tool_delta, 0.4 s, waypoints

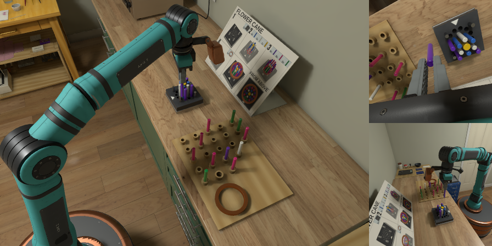R -9 653 759, 0 100 0, -24 0 97, 11. Camera 861, 0 77 64, 100 0 0

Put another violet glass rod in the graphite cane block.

R484617511499500500489
